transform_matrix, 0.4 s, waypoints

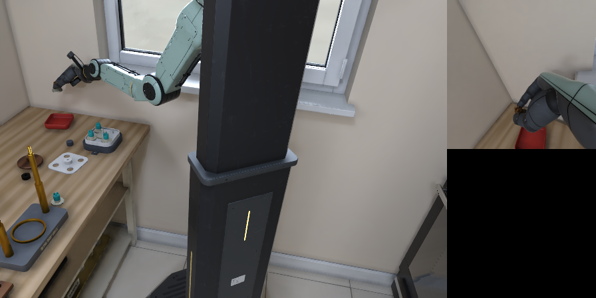R 764 378 192, 23 78 -59, 96 -29 0, 5, tips 20 38 148, 22 71 150, 8 53 77, -14 51 67. Base. Camera -738 393 841, 73 -39 -56, -43 -90 8
matrix: 0.168 0.958 0.234 0.764 0.561 -0.288 0.776 0.378 0.811 0.001 -0.585 0.192; gripper: 0.005; thumb: 0.020 0.038 0.148; index: 0.022 0.071 0.150; middle: 0.008 0.053 0.077; ring: -0.014 0.051 0.067
base: 0.000 0.000 0.000

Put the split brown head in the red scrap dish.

matrix: 0.179 0.954 0.242 0.765 0.562 -0.301 0.771 0.376 0.808 -0.002 -0.589 0.090; gripper: 0.000; thumb: 0.023 0.053 0.143; index: 0.024 0.057 0.145; middle: 0.008 0.054 0.076; ring: -0.014 0.052 0.067
